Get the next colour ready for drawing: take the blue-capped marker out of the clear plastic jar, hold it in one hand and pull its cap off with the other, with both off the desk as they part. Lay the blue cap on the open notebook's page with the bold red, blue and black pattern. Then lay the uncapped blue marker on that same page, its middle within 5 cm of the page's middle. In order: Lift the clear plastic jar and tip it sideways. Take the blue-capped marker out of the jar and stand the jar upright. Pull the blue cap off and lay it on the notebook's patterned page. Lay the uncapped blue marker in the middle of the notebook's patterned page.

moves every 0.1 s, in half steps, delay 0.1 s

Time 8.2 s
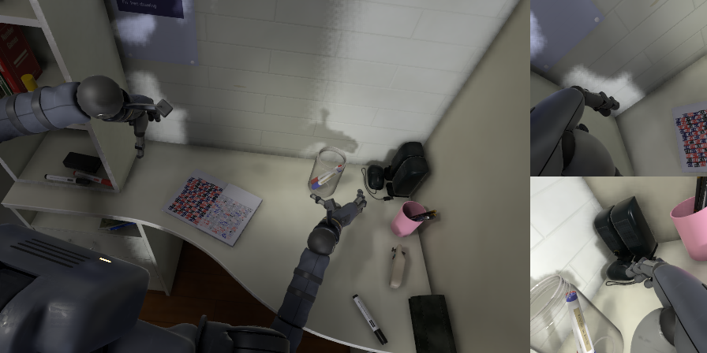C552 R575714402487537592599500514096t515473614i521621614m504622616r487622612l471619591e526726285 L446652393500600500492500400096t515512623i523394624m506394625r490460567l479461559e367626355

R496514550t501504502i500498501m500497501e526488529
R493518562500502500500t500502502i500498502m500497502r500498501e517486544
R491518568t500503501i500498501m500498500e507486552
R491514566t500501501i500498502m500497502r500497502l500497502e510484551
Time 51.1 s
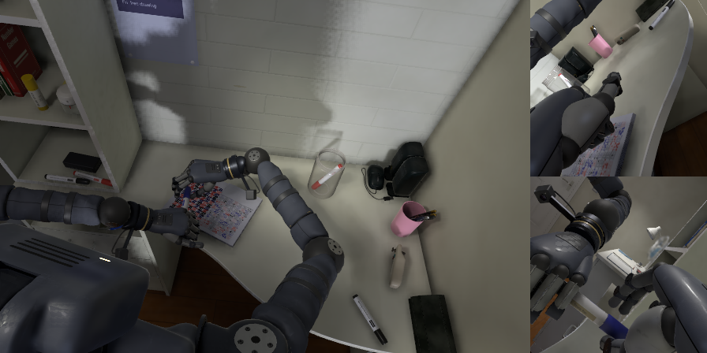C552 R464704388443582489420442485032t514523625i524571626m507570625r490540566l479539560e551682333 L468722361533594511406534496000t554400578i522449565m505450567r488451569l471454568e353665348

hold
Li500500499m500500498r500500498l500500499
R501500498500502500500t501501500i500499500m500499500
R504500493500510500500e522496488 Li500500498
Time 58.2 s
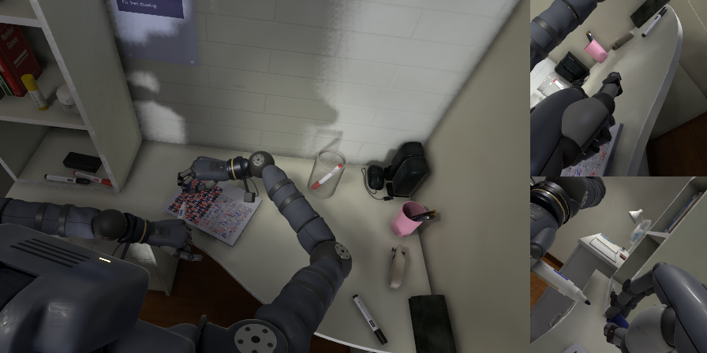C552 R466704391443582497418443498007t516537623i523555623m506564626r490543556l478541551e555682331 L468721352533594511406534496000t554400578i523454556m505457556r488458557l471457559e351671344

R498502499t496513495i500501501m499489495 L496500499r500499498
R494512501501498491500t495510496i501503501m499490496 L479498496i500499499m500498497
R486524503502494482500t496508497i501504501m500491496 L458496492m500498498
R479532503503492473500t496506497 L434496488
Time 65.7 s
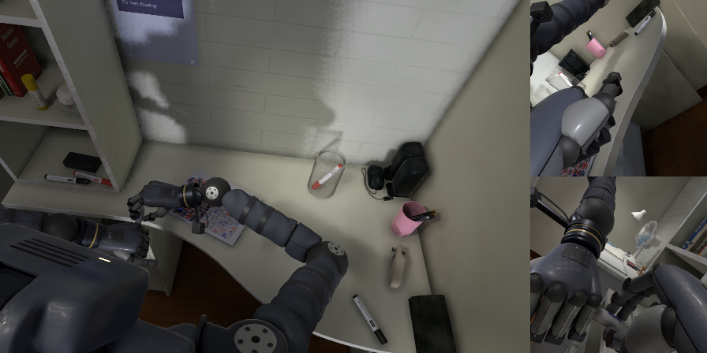C552 R438702367443582495418443505013t515533624i524560625m506560625r490540561l479540555e553683331 L442720348533594511406533496000t554400578i523454556m505457556r488458557l471458558e331654329

hold
Rr500501497l500500498
hold
Rr500501498l500501498 Lm500499499r500499499
Lt503501500i500500506m500500505r500499506l500499504
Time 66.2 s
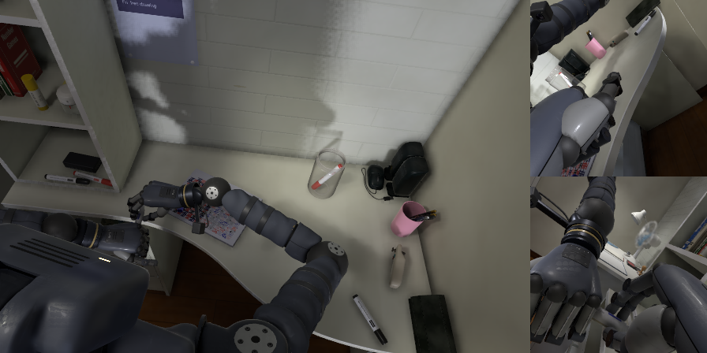C552 R438702367443582495418443505013t515533624i523560626m506560625r490541558l479540553e553683331 L442720348533594511406533496000t554400578i523454556m505457556r488458557l471458558e331654329

Lt507503501i500496519m500494523r500495518l500496509
Rt500509498r499501499l500501499 Lt509504502i500492527m500488530r500489524l499492514
R500500500 Lt507503502i500490522m500484527r500488522l499493512
Lt504502501i499490513
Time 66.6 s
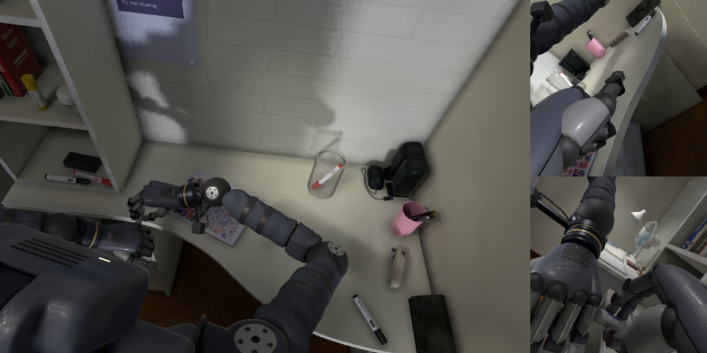C552 R438702367443582495418443505013t515533624i523560626m506560625r490542557l478541551e553683331 L442720348533594511406534496000t561403579i523450578m504450582r488452578l471452570e331654329

Rr500501499 Lt502501500i500494506m500496505r500495506
Li500497503m500498502l500499501
Li500493508m500493508r500494508l500496506
Li500491512m500489511r500488513l499491511
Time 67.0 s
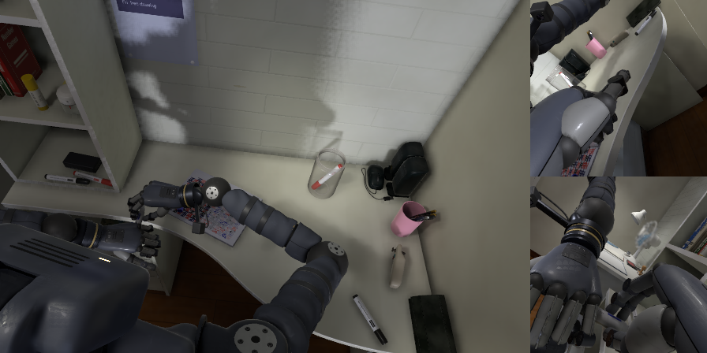C552 R438702367443582495418443505012t515533624i523560626m506560625r490542556l478542551e553683331 L442720348533594511406534496000t564404580i522442587m505443591r488445587l470450575e331654329

Li500490511m500490509r499489511l499491509
Li500492506m500491507r499492506l499494505
Lm500494504
Ll500499501
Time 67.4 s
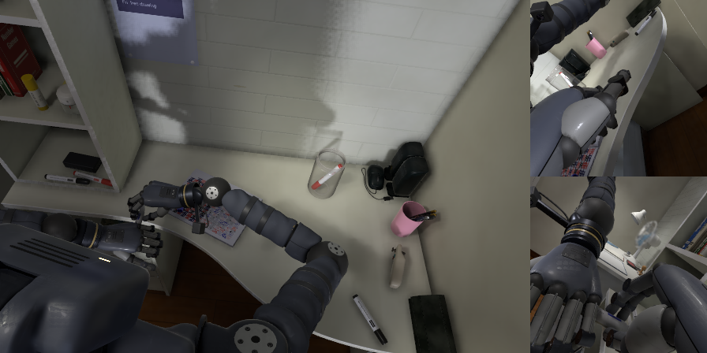C552 R438702367443582495418443505012t515533624i523560626m506560625r490543556l478542551e553683331 L442720348533594511406534496000t565404580i522431600m505429604r487433600l469440586e331654329

Li501490505m500488506r500489506l499491505
L502496497m500489505r500490505
L503490492m500491504r500492504
L499480487
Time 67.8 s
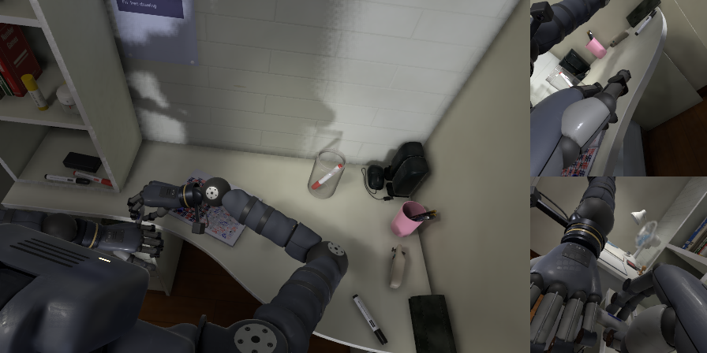C552 R438702367443582495418443505012t515533624i523560626m506560625r490543556l478542551e553683331 L442719347533594511406534496000t565404580i523421605m505417610r487423605l468432591e330654328

L494472487i500499500
L488462485
L482454484
L479452481
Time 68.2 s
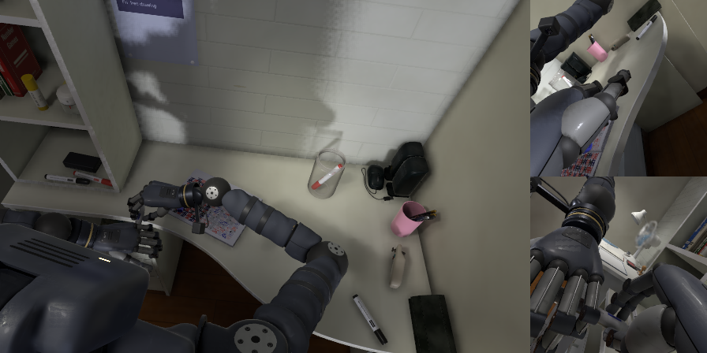C552 R438702367443582495418443505012t515533624i523560625m506560625r490543556l478542551e553683331 L440713344533594511406534496000t565404580i523420605m505416611r487422606l468431591e327650324

L480454482
L484464487
L489476491
Rt502509497i499495498m499496499 L496488495
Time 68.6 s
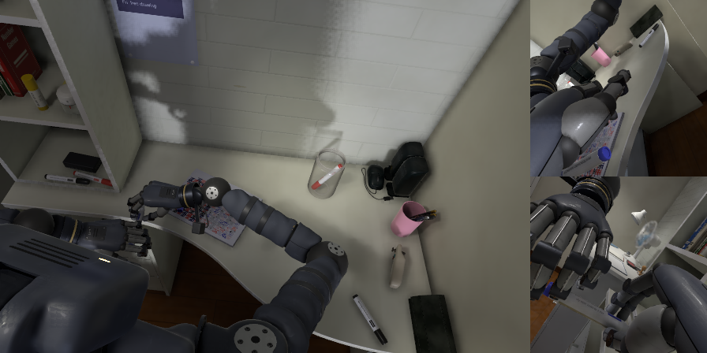C552 R438702367443582495418443505012t515533624i523560625m506560625r490543556l478542551e553683331 L436704341533594511406534496000t565404580i523420605m505416611r487422606l468431591e323647317

hold
L500500500
hold
hold
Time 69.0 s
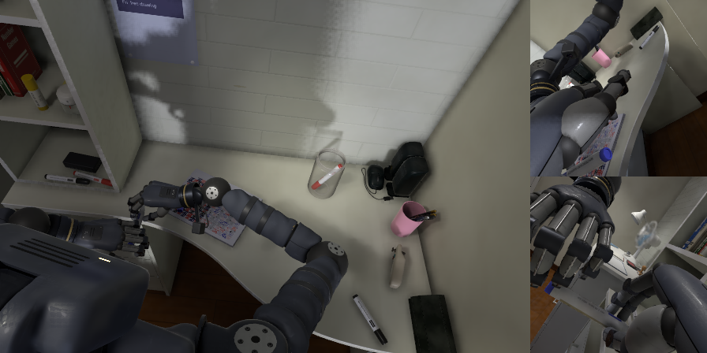C552 R438702367443582495418443505012t515533624i523560625m506560625r490543556l478542551e553683331 L436703340533594511406534496000t565404580i523420605m505416611r487422606l468431591e323647316

L482496502
R503502502 L462492504
R514508516499500494500 L442486505
R525518535496500488500 L430484505
